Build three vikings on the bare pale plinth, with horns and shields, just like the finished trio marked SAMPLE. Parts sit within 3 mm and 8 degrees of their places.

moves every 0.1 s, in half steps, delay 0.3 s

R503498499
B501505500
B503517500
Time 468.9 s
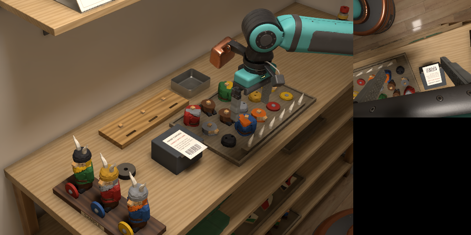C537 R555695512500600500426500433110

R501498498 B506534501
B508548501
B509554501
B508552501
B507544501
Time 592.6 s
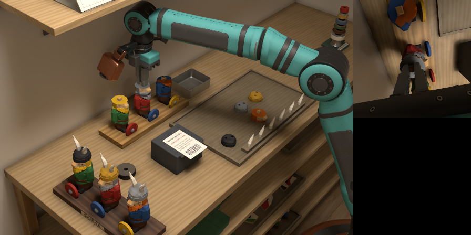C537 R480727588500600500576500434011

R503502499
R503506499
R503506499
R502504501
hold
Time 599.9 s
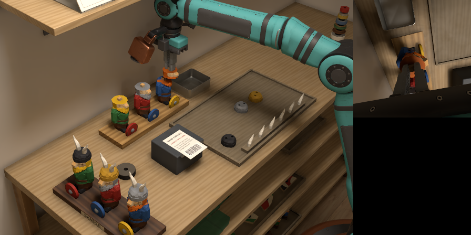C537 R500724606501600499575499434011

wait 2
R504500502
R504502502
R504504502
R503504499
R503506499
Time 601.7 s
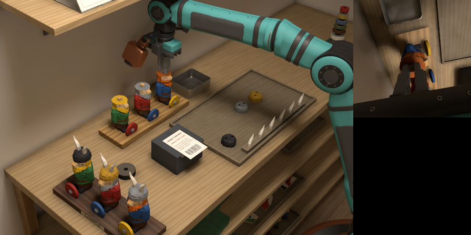C537 R498727607500600500575499434011

R503500499500500500516
hold
hold
hold
R503496499
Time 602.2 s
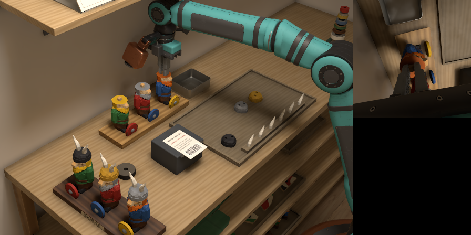C537 R498728607500600500575499434027

R505486498500504500500
R507474495500510500500
R514460489500520500500
R519456485500528500500
R524466479500538500500
R530480472500548500500
R538490465500558500500
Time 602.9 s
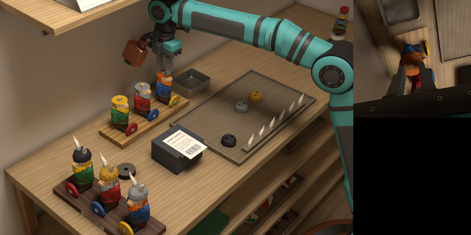C537 R499725606501600499571499429027

R544494457502570501500
R551496452502580501500
R557496446502590501500
R560496443499602502500
R562496439499612502536
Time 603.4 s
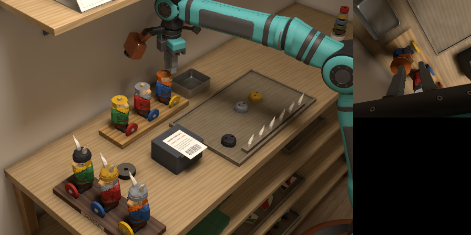C537 R505722600501600500539499408027

R564496440499622502500
R564498440500628500500
R564498440500632500500
R564498440500634500500
R564496440500634500500
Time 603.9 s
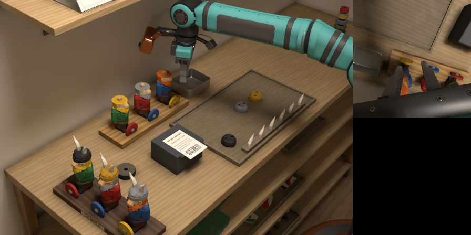C537 R517722588499600500465499406059

R564498440500634500500
R562500439498634499500
R562502439498632499500
R562512439498624499500
R564526440501614498500
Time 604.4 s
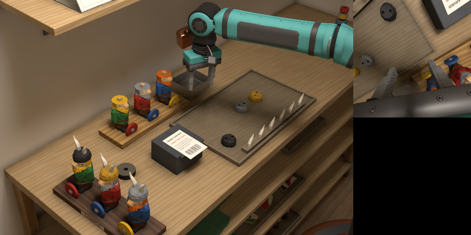C537 R529722576499600500404499473063

R560546443501602498500
R557562446498594499500
R551580452498584499500
R547588456498574499500
R541586463500562500500
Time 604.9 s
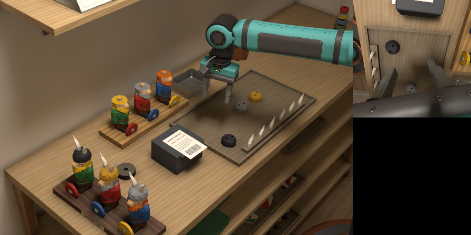C537 R541727564499600501415499553063

R533576470500552500500
R526558475500542500500
R519542480498534499500
R513524487
R507510495500510500500
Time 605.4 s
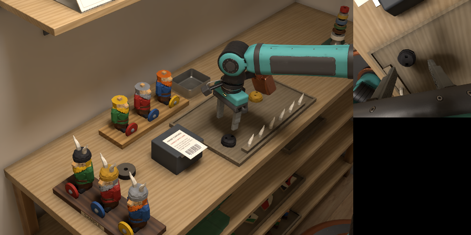C537 R550744556499600500450499586063

hold
hold
hold
R501510498
R501522498
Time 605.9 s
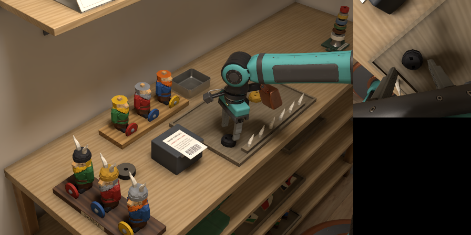C537 R551748554500600500461500592063

R501536498
R502540501
R502538501
R502532501
R501520498
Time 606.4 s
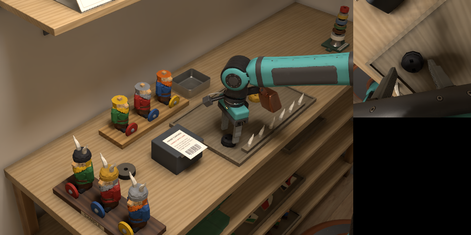C537 R551753554500600500460500592063

R503512499
R503506499
hold
hold
R503498499500500500481
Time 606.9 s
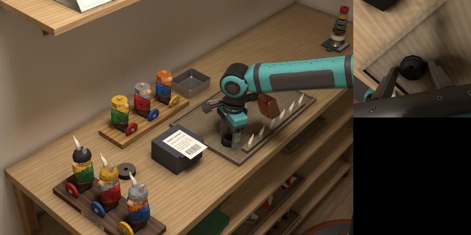C537 R551758554500600500460500592063

hold
hold
hold
R500498500500500500492
hold
hold
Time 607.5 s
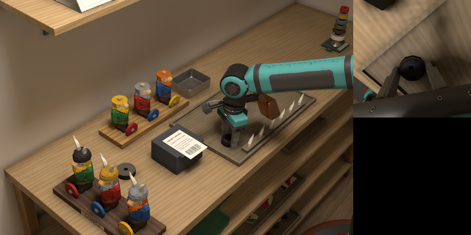C537 R551758554500600500460500592050

R503498499
R500494500
R486484502500498500500
R463468506500496500500
R430442510500490500500
R398418516500486500500
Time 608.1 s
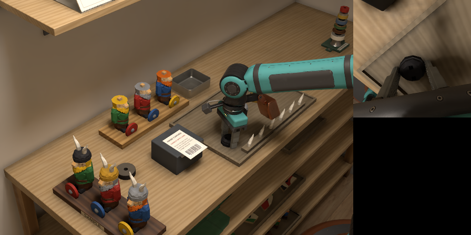C537 R551758555500600500460500592050

R367396520499482502500
R342386525499478502500
R325380526499474502500
R318382527501472503500
R318396527501470503500
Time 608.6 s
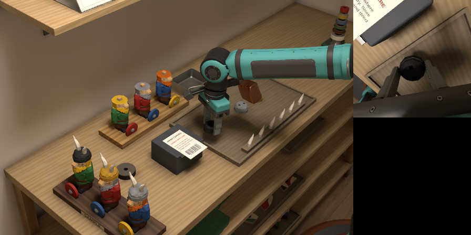C537 R530742558500600500452500587050

R318414527501470503500
R318442527499470502500
R323466527499474502500
R342492525499478502500
R364508521501482503500
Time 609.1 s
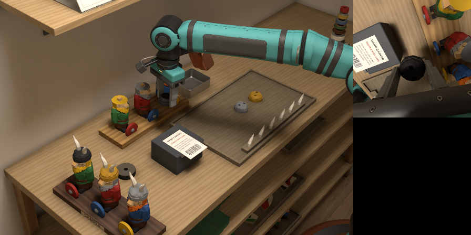C537 R493722563500600500435500576050

R398518516501486503500
R429520511501490503500
R461514507499494502500
hold
hold
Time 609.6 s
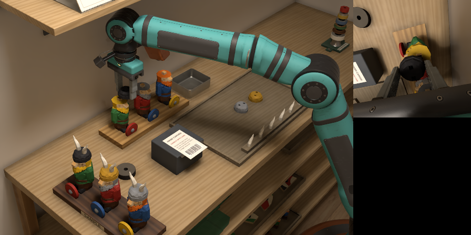C537 R466723567500600500426500567050

hold
R503500499
R503502499
R503504499
R502504501
R502504501
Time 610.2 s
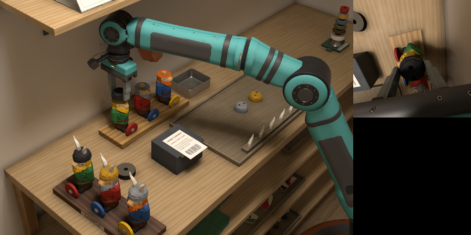C537 R464725568499600500425500566050

R502504501
R504504500
hold
R503502499
hold
